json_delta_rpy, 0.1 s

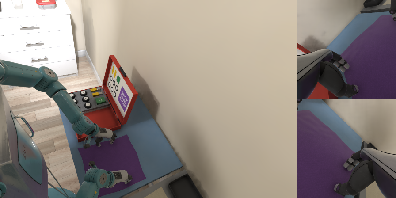R 408 -136 19, 0 0 -100, 99 -13 0, 52, tips 15 13 124, 21 80 125, 5 81 125. L 429 83 34, -1 0 -100, -99 12 1, 52, tips 15 -13 124, 21 -80 125, 4 -80 125. Base. Camera 228 -423 986, 45 53 -72, 85 -51 16

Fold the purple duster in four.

{"left": {"position": {"x": 0.1, "y": -0.3, "z": -5.1}, "rotation": {"roll": 0.1, "pitch": -0.1, "yaw": -0.2}}}
